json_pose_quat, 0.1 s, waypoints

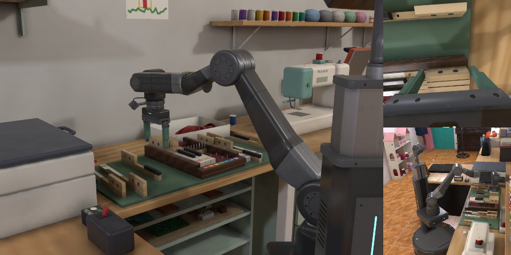R 502 477 76, 0 -1 -100, 76 65 -1, 99. Base. Camera -905 351 469, 97 0 -24, 0 -100 0
{"arm": {"position": [0.502, 0.477, 0.076], "rotation": [0.002, 0.417, 0.909, -0.005], "gripper": 0.099}, "base": [0.000, 0.000, 0.000]}

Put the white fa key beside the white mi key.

{"arm": {"position": [0.492, 0.477, 0.106], "rotation": [0.000, 0.417, 0.909, 0.000]}}
